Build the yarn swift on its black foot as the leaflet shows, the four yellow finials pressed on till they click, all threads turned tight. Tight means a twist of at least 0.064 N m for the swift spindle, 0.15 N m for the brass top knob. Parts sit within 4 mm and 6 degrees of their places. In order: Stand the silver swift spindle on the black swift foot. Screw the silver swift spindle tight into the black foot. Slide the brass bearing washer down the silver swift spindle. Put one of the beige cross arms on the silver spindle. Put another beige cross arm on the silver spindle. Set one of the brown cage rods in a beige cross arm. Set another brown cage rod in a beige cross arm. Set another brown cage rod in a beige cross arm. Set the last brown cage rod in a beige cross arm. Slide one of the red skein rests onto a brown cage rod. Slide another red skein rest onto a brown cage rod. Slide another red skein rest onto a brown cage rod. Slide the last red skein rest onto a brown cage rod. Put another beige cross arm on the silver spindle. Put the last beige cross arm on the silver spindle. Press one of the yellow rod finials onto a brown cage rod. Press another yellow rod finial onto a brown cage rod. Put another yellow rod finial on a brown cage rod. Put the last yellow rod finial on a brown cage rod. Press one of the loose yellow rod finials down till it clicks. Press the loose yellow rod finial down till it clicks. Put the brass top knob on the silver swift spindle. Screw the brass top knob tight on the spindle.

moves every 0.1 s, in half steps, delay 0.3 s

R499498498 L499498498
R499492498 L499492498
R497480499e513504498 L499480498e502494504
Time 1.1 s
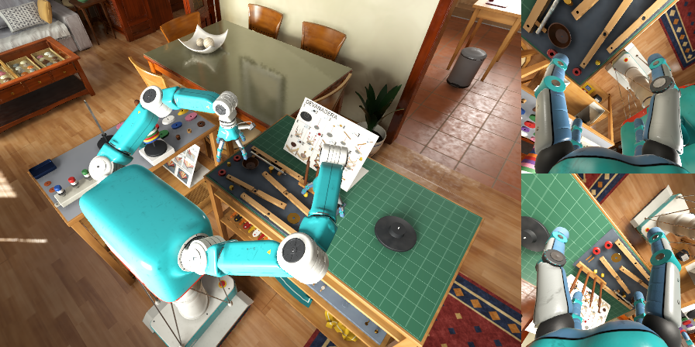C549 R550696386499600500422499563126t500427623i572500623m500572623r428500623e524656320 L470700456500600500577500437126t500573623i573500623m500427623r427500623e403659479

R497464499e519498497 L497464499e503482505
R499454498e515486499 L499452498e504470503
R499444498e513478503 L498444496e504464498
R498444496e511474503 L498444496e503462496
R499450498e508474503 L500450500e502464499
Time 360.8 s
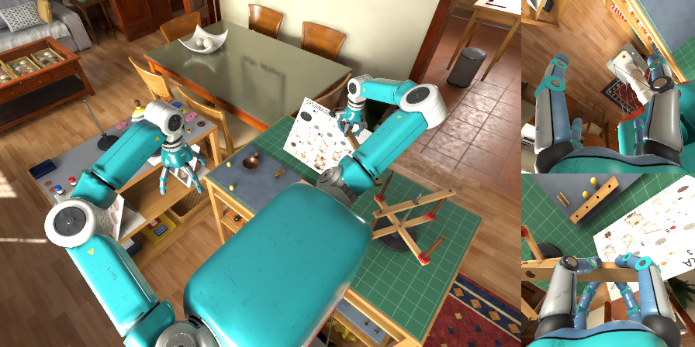C549 R589698475500600501555499583031t500479622i522500622m500522622r477500622e617620403 L445658385500600500569500573126t500573623i573500623m500427623r427500623e415623319

Ri471501483r529501483 B489500500
Ri471501483r529501483 B477500501
Ri471501482r529501482 B465500501
Ri471502482r529502482 B455500501
Ri471502483r529502483 B447500501
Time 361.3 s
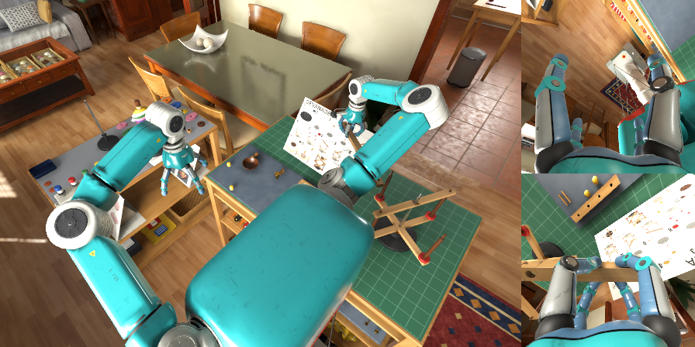C549 R592698472500600500555500583031t500479622i522500622m500522622r477500622e621620400 L448658382500600500569500573126t500573623i573500623m500427623r427500623e419623315

Ri471502483r529502483 B441500501
Ri471502482r529502482 B438500501
Ri471502482r529502482 B435500499
Ri471502482r529502482 B437501499
Ri471502483r529502483 L468518530 B442501499
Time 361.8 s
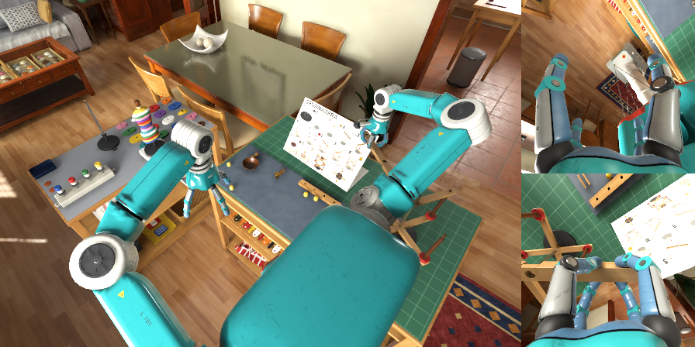C549 R611697454500600501554499584031t500479622i522500622m500522622r477500622e636620386 L467657363500600501568500574126t500573623i573500623m500427623r427500623e435623300

R467512528i471502483r529502483 L463520533 B451501501
Rt500518490i471502482r529502482 B461501502
Ri471502482r529502482 L508494489 B472501502
R508500494i471502482r529502482 B483501502
Ri471502483r529502483
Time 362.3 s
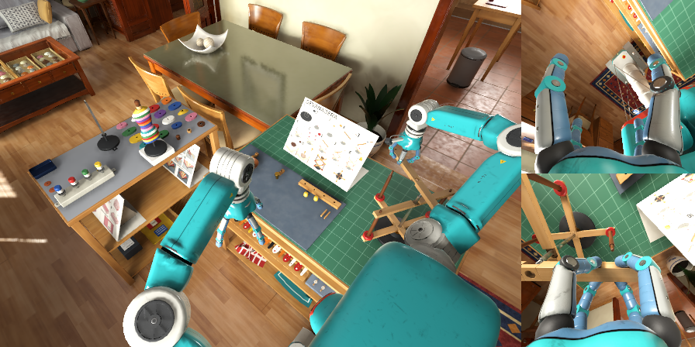C549 R632698435501600500554500584031t500479622i522500622m500522622r477500622e659624371 L488659344501600500568500573126t500573623i573500623m500427623r427500623e460626280

Ri471502483r529502483 L488508511
Ri471502482r529502482
Ri471502482r529502482
Ri471502482r529502482 L510498493501500502500
Ri471502483r529502483
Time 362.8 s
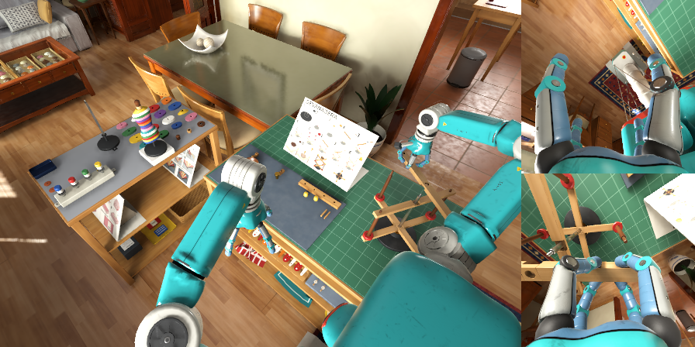C549 R637698431500600500554500584031t500479622i522500622m500522622r477500622e664624366 L493658339500600500568500574126t500573623i573500623m500427623r427500623e466626275

Ri471502483r529502483 L496504502
Ri471502482r529502482
Ri471502482r529502482
Ri471502482r529502482
R503508496500496500500i471502482r529502482 B500500500
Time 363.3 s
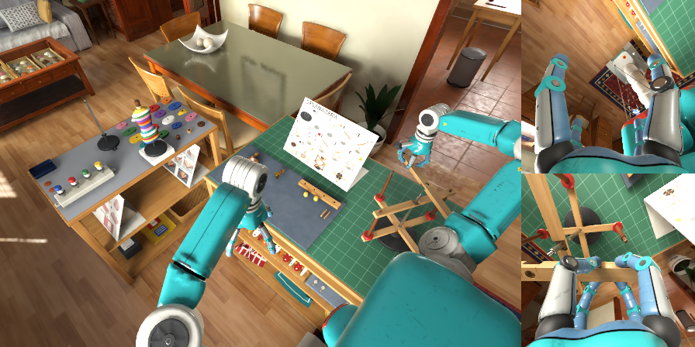C549 R637698430500600500554499584031t500479622i522500622m500522622r477500622e664624366 L493658339500600500568500574126t500573623i573500623m500427623r427500623e466626275

R506522495498488501500i471502482r529502482
R510532493498486501500i471503482r529503482
R508534494500490500500i471503482m500470482r529503482
R504526495i471503482r529503482
R503514496i471503483r529503483
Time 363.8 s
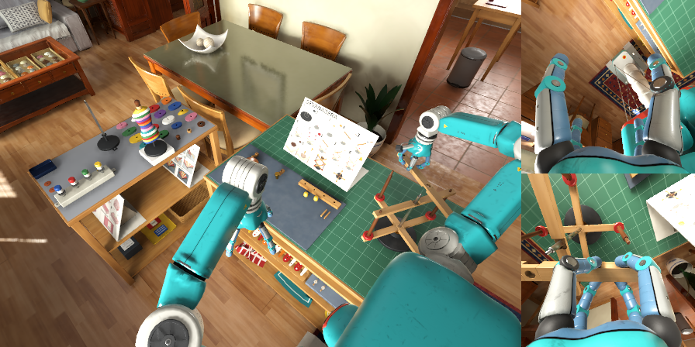C549 R638700429500600500549500587031t500479622i522500622m500522622r477500622e664624366 L494658338500600500568500574126t500573623i573500623m500427623r427500623e466626275

Ri471503483m500470483r529503483
Ri471503483r529503483
Ri471503482r529503482
Ri471503482m500470482r529503482
R500500500i471503482r529503482
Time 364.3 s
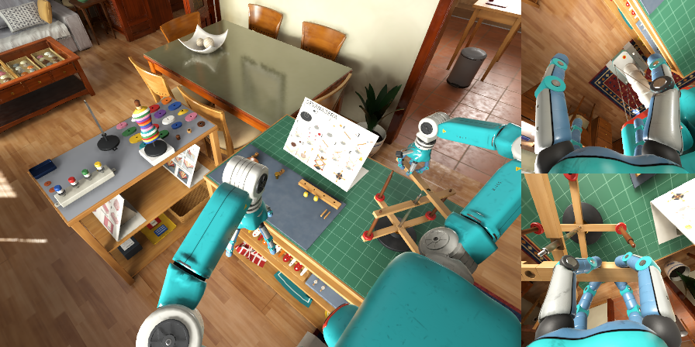C549 R639705429500600500546500589031t500479622i522500622m500522622r477500622e664624366 L494658338500600500568500574126t500573623i573500623m500427623r427500623e466626275

Ri471503483r529503483
Ri471503483m500470483r529503483
R497502499i471503483r529503483
R492502497499498498500i471503482r530503482
R487504497i471503482m500470482r530503482
